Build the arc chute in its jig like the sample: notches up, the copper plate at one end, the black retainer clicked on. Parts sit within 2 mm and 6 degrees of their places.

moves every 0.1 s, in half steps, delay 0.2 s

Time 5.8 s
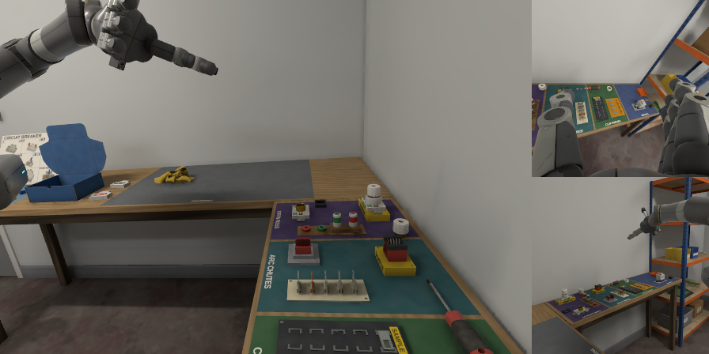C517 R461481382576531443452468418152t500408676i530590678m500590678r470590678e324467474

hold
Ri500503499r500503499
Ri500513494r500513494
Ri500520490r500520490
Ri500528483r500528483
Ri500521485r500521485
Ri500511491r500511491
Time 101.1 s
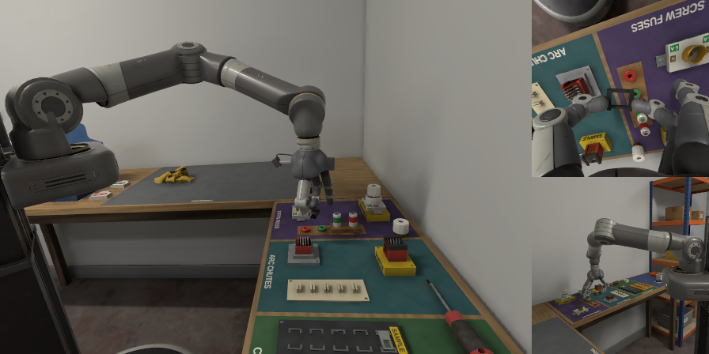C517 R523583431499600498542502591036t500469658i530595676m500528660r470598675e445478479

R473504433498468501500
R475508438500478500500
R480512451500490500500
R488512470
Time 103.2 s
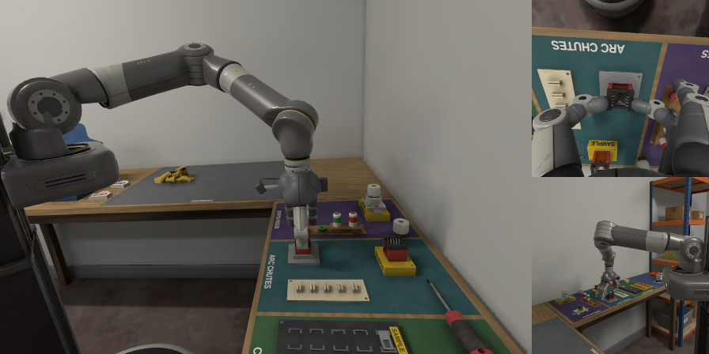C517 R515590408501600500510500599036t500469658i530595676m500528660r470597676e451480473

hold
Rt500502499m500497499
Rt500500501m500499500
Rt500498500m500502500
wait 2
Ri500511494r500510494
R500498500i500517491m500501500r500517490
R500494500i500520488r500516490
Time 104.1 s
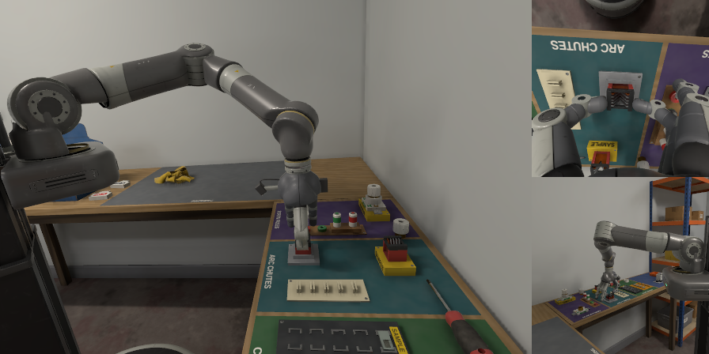C517 R515590408501600500510500599038t500467658i530595676m500529660r470597676e451480473

R500490500t500503499i500520486m500497499r500519486
R500490500t500510497i500509493m500487495r500508494e500500500
R500494500t500503499i500508493m500497499r500509493e500502500
R500498500t500509497i500501499m500488495r500499501e502502499
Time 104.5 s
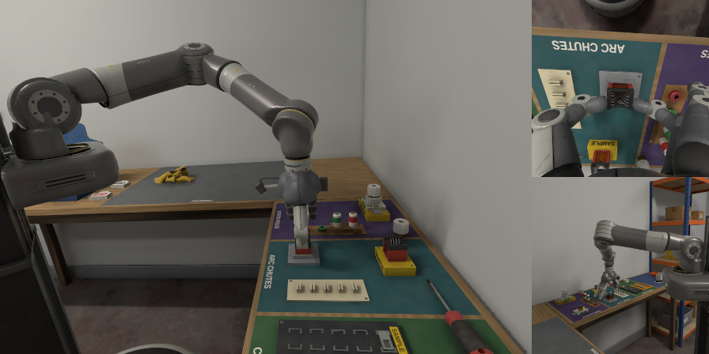C517 R515589408501600500510500599039t500467658i530616664m500530660r470616664e451480473

Rt500499502i500505496m500504503r500503497e500500500
Rt500498502i500505496r500502498
Rt500502502i500505496m500499504
Rt500505500m500497501
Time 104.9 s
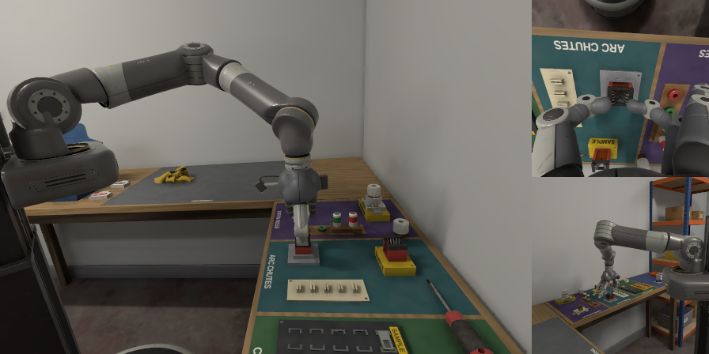C517 R515588408501600500510500599022t500475656i530620661m500520656r470621660e451480473

Rt500506500m500495500
Rt500505500m500495500
Rm500495500
Rt500503500m500495500
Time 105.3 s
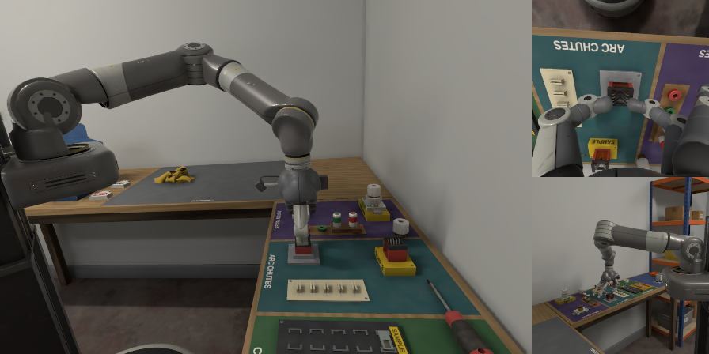C517 R515588408501600500510500599020t500477658i530624657m500521660r470624657e451480473

Rt500503500m500495500
Rt500504500m500495500
Rt500504500m500495500
Rt500504500m500495500
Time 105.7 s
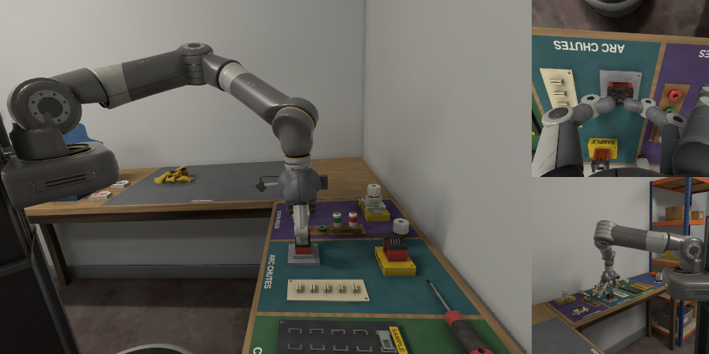C517 R515589408501600500510500599011t500480658i530625657m500515660r470624657e451480473

Rt500505499m500495500
Rt500505499
R500504500503500501500t500505499
R502512499507500501500t500505500
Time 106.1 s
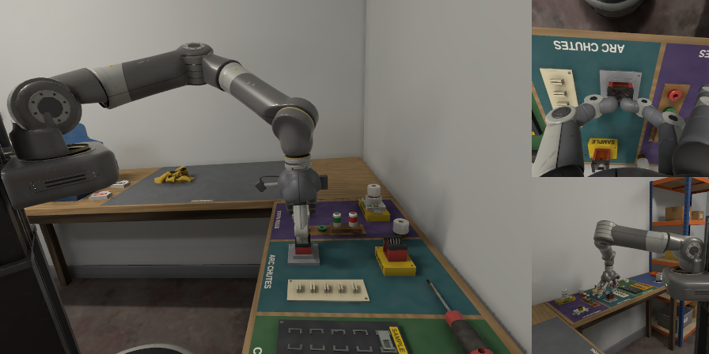C517 R515589408501600500510500599001t500485658i530625657m500509660r470624657e451480473

R502514499507500501500t500500499m500498499
R500512500t500501499i500496504m500495498r500496504
R499516503t500507496i500494505m500485491r500493506
R498518501t500514492i500493506m500475483r500493506
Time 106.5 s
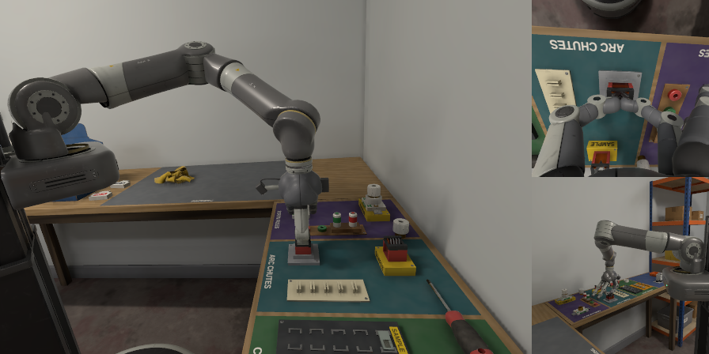C517 R515590408500600503510497599000t500489658i530625657m500508661r470624657e452479471

R498520501t500517489i500492506m500471478r500492506
R498522501i500492506r500492506
R498522501i500492506r500492506
R498524501i500492505r500492505
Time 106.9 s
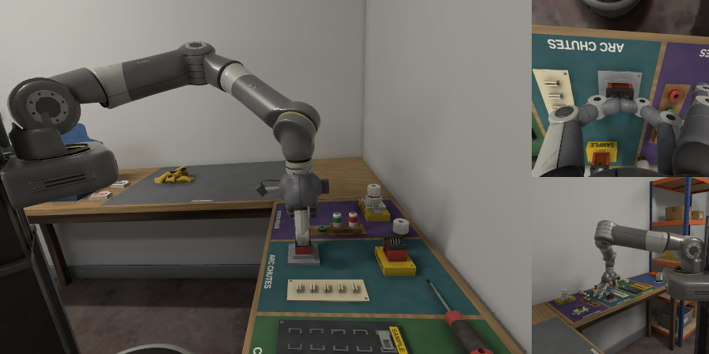C517 R515591408501600503510497599000t500490655i530617663m500506658r470617664e453480471

Ri500492505m500472480r500493505
Ri500493504r500494503
Ri500492504r500496503
Rr500499501
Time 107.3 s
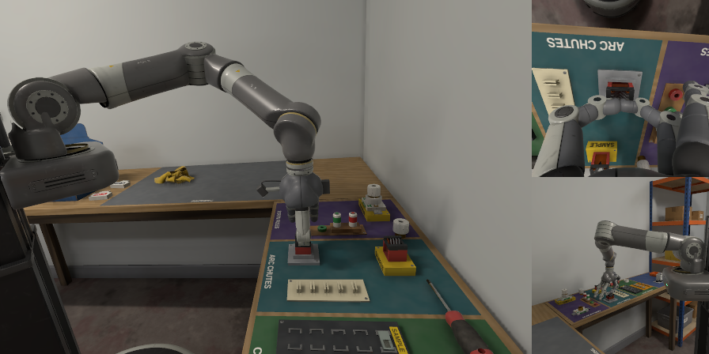C517 R515591408501600503510496599000t500490654i530607670m500506657r470607670e453480470

Ri500494503r500498501
Ri500494503r500503498
R495528503r500503498
R495530503r500500499
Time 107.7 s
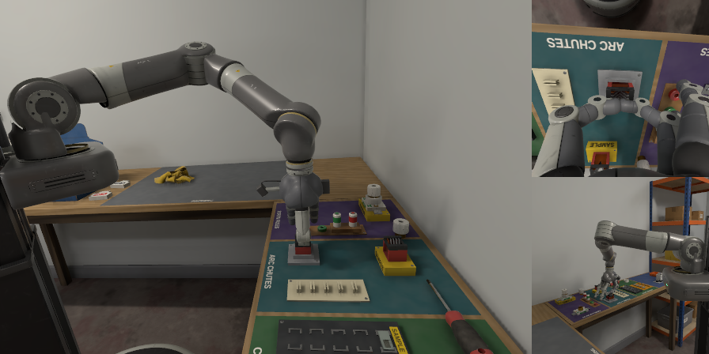C517 R515591408501600504510496599000t500490654i530599674m500506657r470604673e453480470

R494530501r500499500
R496532500r500498501
Rr500495503
Rt500515492
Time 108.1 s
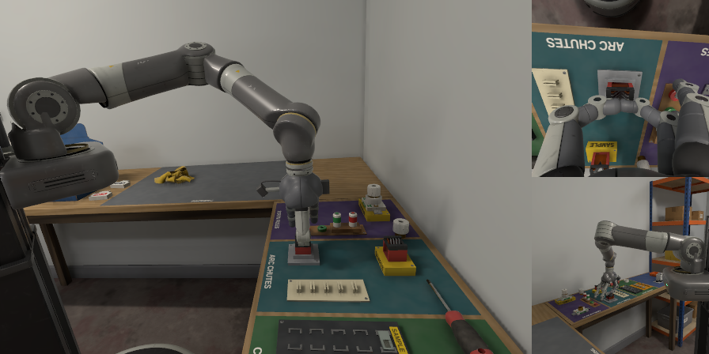C517 R515591408501600503510497599000t500491654i530595676m500506657r470604672e453480471

Rr500497502
Rr500499500
R494516501t500512495i500503499m500476486r500502499
R494490501t500496507i500514492m500496503r500512493
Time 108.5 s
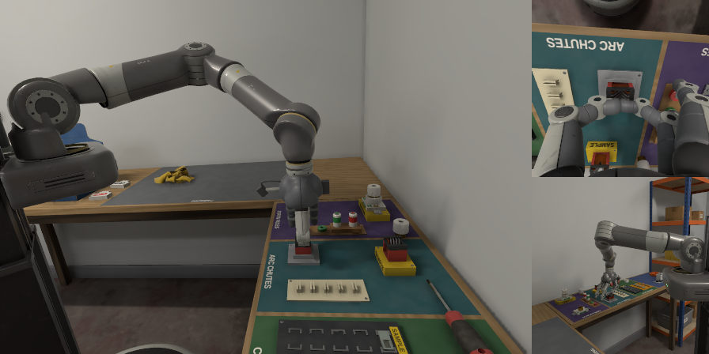C517 R515591408501600503510497599000t500491654i530595676m500507657r470600675e453480471

R491458500502500499500t500476513i500523486m500525513r500516490e488474507
R488424500501500490500t500471513i500520487m500536513r500520485e471454518
R479420503500500479500t500473509i500517487
R467436502498500471500t500483504i500510492
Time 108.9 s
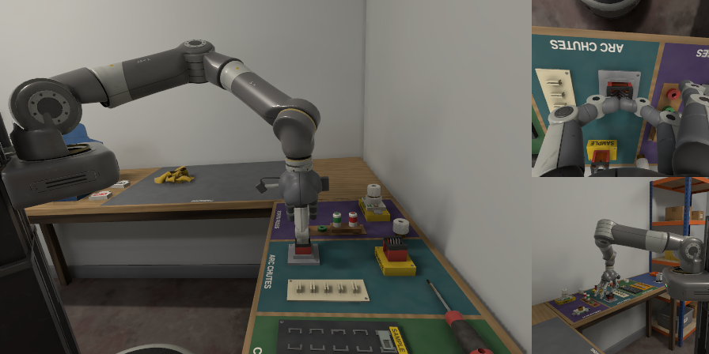C517 R515587408501600504510496599002t500485661i530607670m500510663r470610669e451477471

R454452500498500467500t500491501m500506500r500504496
R448460501499500464500e433460541
R450468500499502469500r500501499e439472535
R461476499498502476500
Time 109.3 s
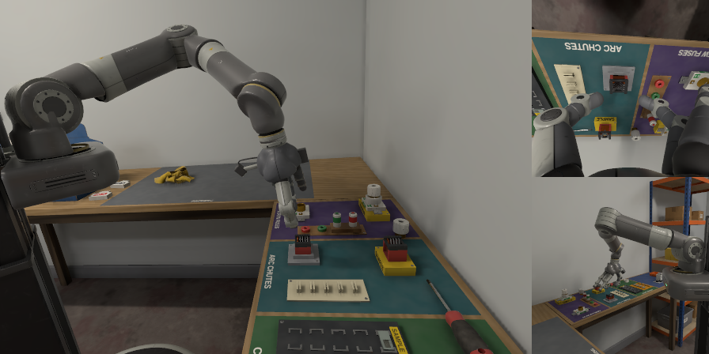C517 R508572409521598503509495599060t500458670i530625657m500542672r470624658e439465479

R474484498499500485500t500499500
R486492499500500491500t500499500
R491498500500500496500
hold
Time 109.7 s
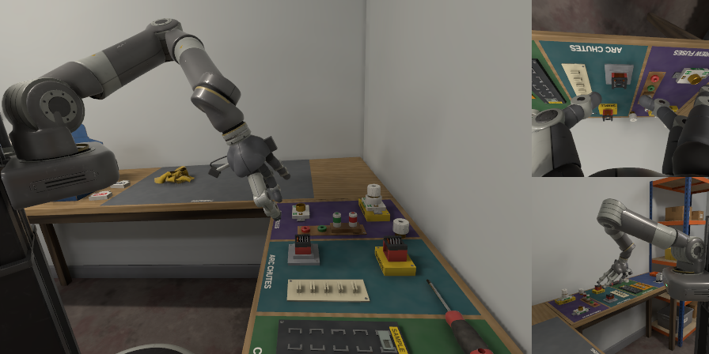C517 R500566408540592502509494599063t500456670i530625657m500542672r470625657e429460485

R498500501
R500500500500500500500
hold
hold
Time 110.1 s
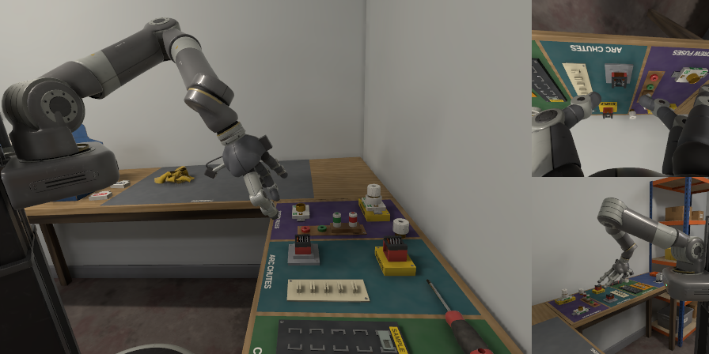C517 R499565409542591502509494599064t500455670i530625657m500542672r470625657e427460485

hold
hold
hold
hold
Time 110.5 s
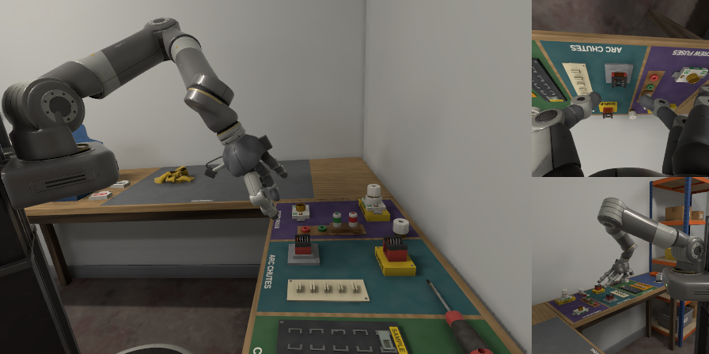C517 R499565409542591502509494599064t500455670i530625657m500542672r470625657e427460485

hold
hold
hold
hold
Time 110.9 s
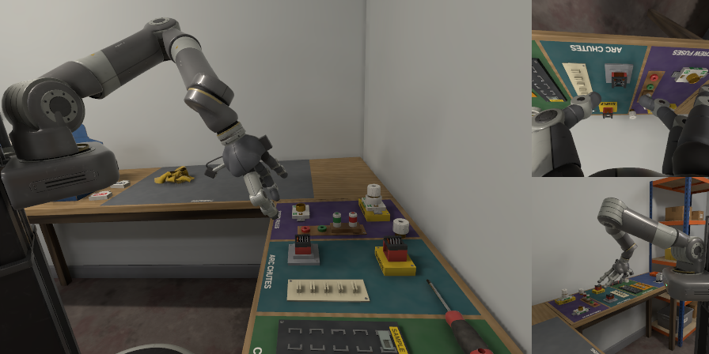C517 R499565409542591502509494599064t500455670i530625657m500542672r470625657e427460485

done
